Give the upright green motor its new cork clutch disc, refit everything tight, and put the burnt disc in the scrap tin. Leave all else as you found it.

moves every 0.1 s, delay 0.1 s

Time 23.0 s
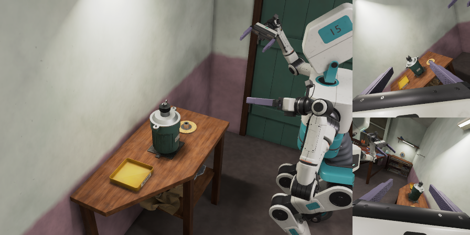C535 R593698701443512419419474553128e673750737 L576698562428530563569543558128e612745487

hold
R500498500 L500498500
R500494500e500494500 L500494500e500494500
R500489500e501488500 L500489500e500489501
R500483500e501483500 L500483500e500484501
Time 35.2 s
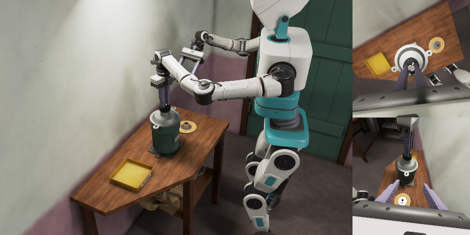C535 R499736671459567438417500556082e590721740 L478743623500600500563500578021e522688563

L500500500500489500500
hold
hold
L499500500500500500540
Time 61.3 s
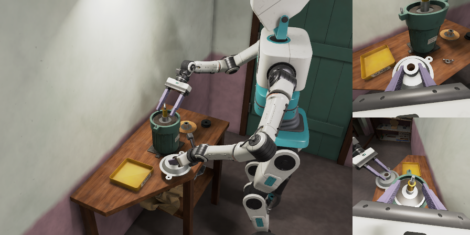C535 R477755621455565439420500560076e568730704 L490795576453566558577500563048e570709499

L500516499
L500508499
R500500500
hold
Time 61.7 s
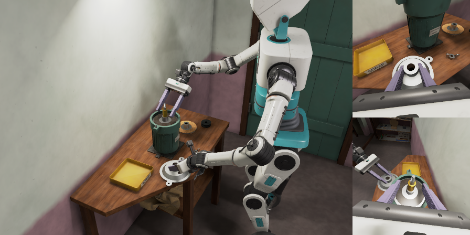C535 R477755621455565439420500560076e568731704 L491802576453567558577500563048e571712500

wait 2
R500500500500500500460 L500500500500500500518
R500500500500500500460
R500500500500500500460
hold
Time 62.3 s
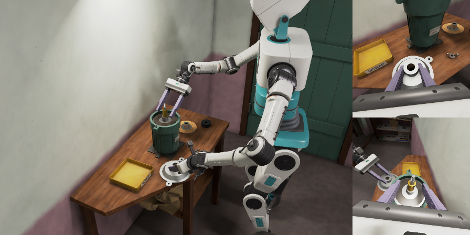C535 R477756621455565439420500560075e568731704 L491802576453567558577500563051e571712500

R500500500500500500460
R500500500500500500460
R500500500500500500466
hold
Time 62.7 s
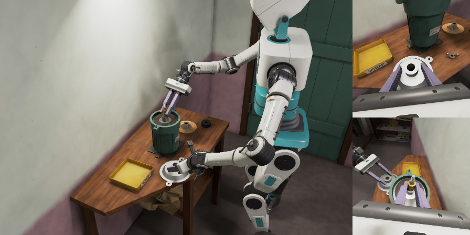C535 R477756621455565439420500560024e568731704 L491802576453567558577500563066e571712500

R500495500 L500496500
R500488500 L500487500
R500478501 L500475500
R500469501 L500463501
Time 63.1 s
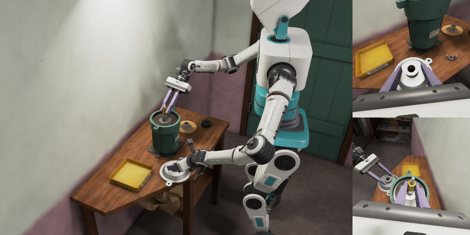C535 R477752621455565439420500560024e567730704 L491798576453567558577500563066e570710499

R500464500 L500454503500499500500
R500464500 L500449506501499500500
R506466501e493490501 L499446508501499501500
R514469504 L498445508501499501500
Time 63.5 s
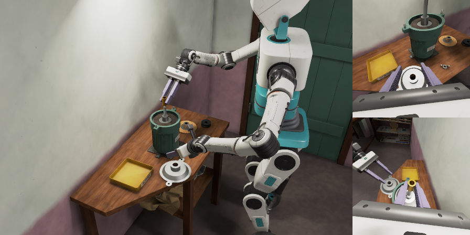C535 R478737622455565439420500560024e563724705 L490777577452566557577500564066e572698494

R525481509500501500500 L498448513501499500500
R537500514500502500500 L497452522501499500500
R544513516 L495462534501499500500
R546517517500501500500 L492475545501499501500
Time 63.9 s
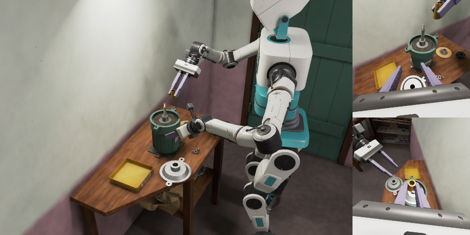C535 R491732626453565440421499562024e566725711 L489755585450565557575500566066e573692493

R544522516500502499500 L490488551501499501500e468530523
R541529515500502499500 L491498553501498501500e466533530
R534536512500502499500 L490505551
R526542509 L489510546
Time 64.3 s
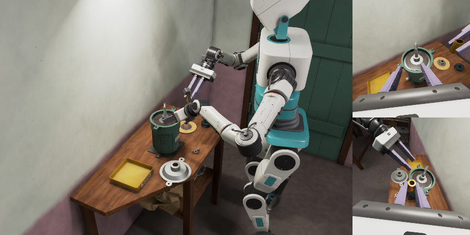C535 R509743633451565442423500564024e583734722 L485751607448564557574500567066e560704502

R517547506500501500500 L488516536501499500500
R509551503500502500500 L488520525
R503552501500502500500 L489521516
R501552501500502500500 L490518511
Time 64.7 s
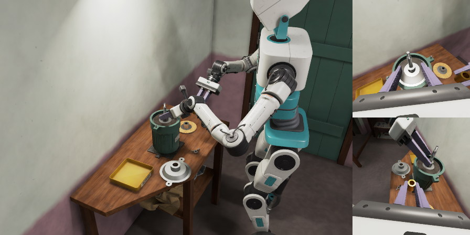C535 R516767635450565443425500566024e602741725 L479759622448564557573500568066e550717518

R500551501500502500500 L493513507
R500551500500502500500 L497506503
R500550500500502500500
R500548501500502500500
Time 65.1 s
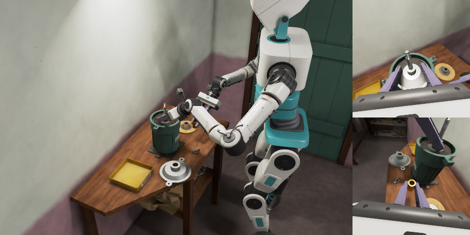C535 R516787636448565444427500568024e607744722 L477762624448564557573500568066e549719521

R500542501
R500535501
R501525500
R501516500
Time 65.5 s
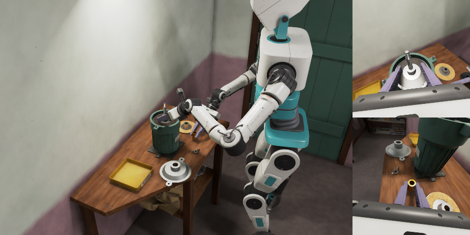C535 R516805636448565445428500569024e609747719 L477762624448564557573500568066e549719521

R500509500
hold
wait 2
R500500500500500500536 L500500500500500500460
L500500500500500500460
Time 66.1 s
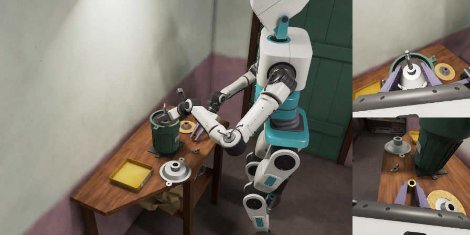C535 R516808636448565445428500569024e609747717 L477762624448564557573500568066e549719521

L500500500500500500460
hold
hold
L500500500500500500460
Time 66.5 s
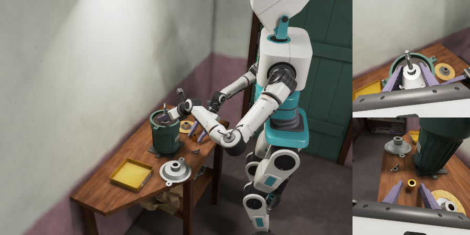C535 R516808636447565445428500569060e609747717 L477762624448564557573500568047e549719521

L500500500500500500470
hold
hold
hold
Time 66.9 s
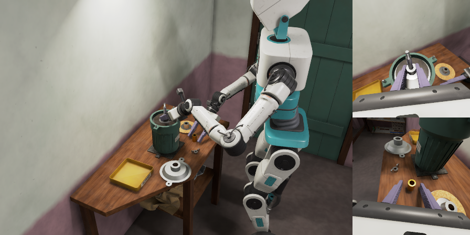C535 R516808636447565445428500569060e609747717 L477762624448564557573500568030e549719521

R500496500 L500496500
R500490500 L500488500
R500481503500501500500 L499476500
R499470506500502500500 L500465500e493485496
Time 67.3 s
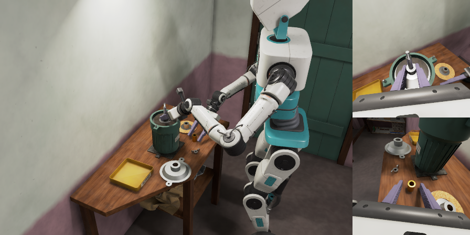C535 R516805636447565445428500569060e610747718 L477760624448564556573499568030e548717520

R498466515500504500500 L500460500e491482496
R495467527500507500500 L500460501
R493474538500509500500 L500461501
R491483544500510500500 L500461500
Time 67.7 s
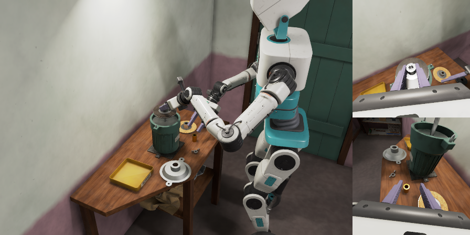C535 R514790645443565450434500575060e614744724 L477743624448564556573500568030e544710519

R491496544500510499500 L497464496
R492507541500509500500 L492467488500499501500
R494512533501508500500 L484478477500497501500
R496510523501506500500 L475493466501496501500
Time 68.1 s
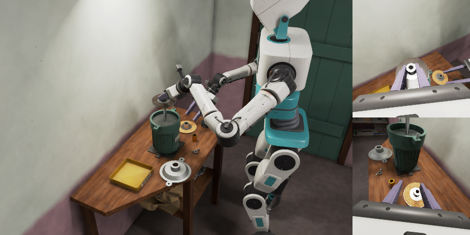C535 R511789662438565457444501583060e617741729 L476730622448564556573500568030e543706519

R497506513 L470506458501495500500
R499503506500501500500 L469509455500495500500
L470508456500495501500
L470508457500494501500e509494489
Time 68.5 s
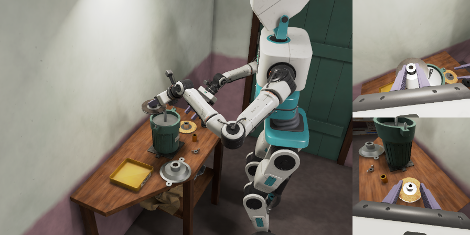C535 R509792668435566461448500586060e619741730 L463731605444564553568499573030e547703512

L471512457500494500500e507495492
L471515458500494500500
L473521460500494500500
L475527463500493501500
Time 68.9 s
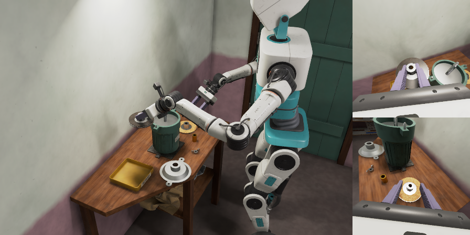C535 R509792669435566461449500586060e619740730 L450737586440564548562499578030e550702509

L479535469500493501500
L484541476500493500500
L489546483500494500500
L493549490499494500500
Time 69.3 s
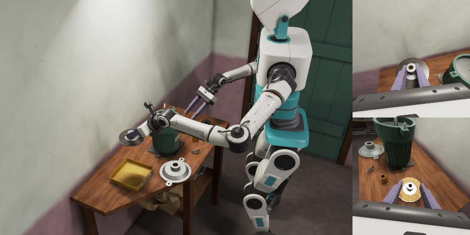C535 R509792669435566461449500586060e619740730 L440755571435564541553499585030e551708511

L497551495500494500500
L500552499500495500500
L501551500500495500500
L501546501500495500500
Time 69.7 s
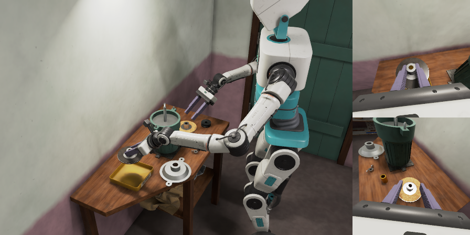C535 R509792668435566461449500586060e619740730 L438778568432564535546500589030e551717517

R500500500 L501537501500496500500
L501526502
L501515502500499501500
L501505501
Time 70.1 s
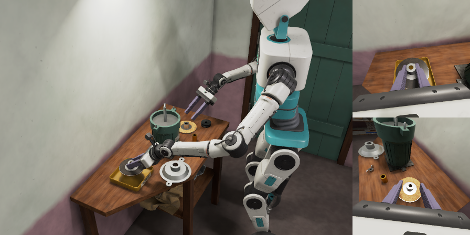C535 R509792668435566461449500586060e619741730 L438792568430564532541500591030e551722522

hold
hold
L500498500
hold
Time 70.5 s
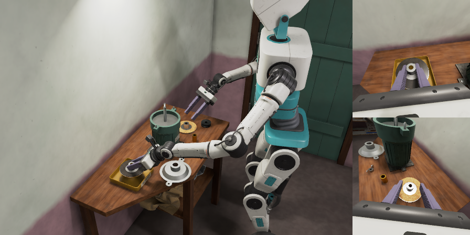C535 R509792668435566461448500586060e619741730 L438794568430564532541500591030e551723523

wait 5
L500498500
hold
hold
hold
R497507498 L500505500
R494515496 L499513500
R492521494 L499520500
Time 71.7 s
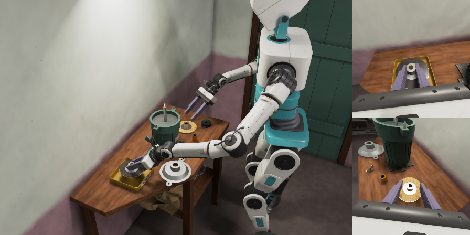C535 R509794668435566461449500586060e619741729 L438795568430564532541500591030e551723523

R492525494 L498521499
R492523494 L499517499
R494517496 L500510499
R497509498 L500504499
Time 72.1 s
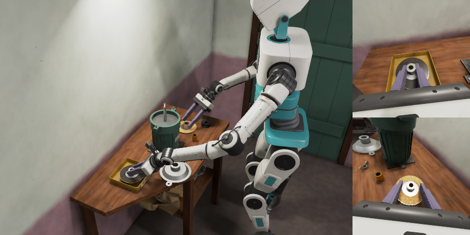C535 R505805665435566461448500586060e614745723 L437804568429563532541500591030e549726529

L500500499
hold
hold
hold
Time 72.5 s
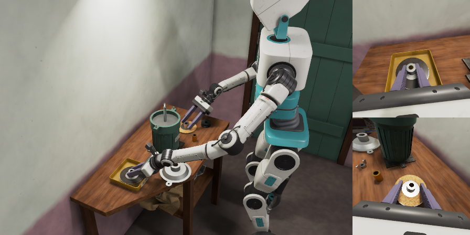C535 R504806665435566461448500586060e614745723 L437805568430564532541500591030e549726530

hold
hold
L501500500
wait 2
R500500500500500500460 L500501500501500500540
R500500500500500500460 L500501500501500500540
R500500500500500500460 L501500500500500500540
L501500500500500500540
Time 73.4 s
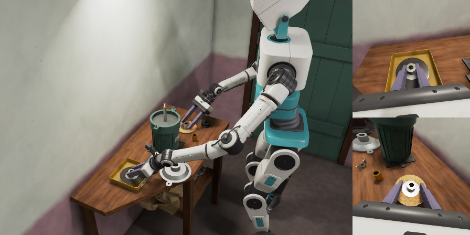C535 R504806665435566461449500586060e614745723 L437805568430564532541500591030e549727530

R500500500500500501460 L501500500501500500540
R500500500500500501468 L501500501501500500526
L500500501500500500500
L500500501
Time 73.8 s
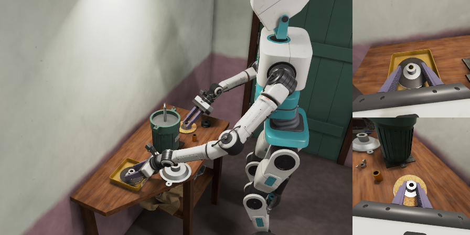C535 R504806665435565461448500586031e614745723 L437805568430563532541499591070e549727530

hold
hold
hold
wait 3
R500492500 L500493500
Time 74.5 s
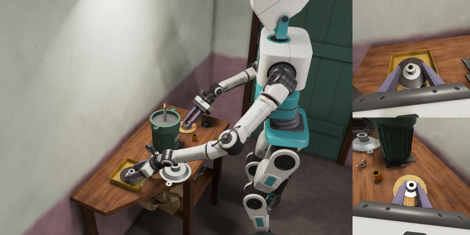C535 R504806665435565461448500586031e614745723 L437805568430563532541499591074e549727530

R500482500e500497506 L501483500
R498466499e498494510 L505472500500501500500
R499456497500499500500 L512466501500503500500e509484471
R498449497500498501500 L525465502500506499500
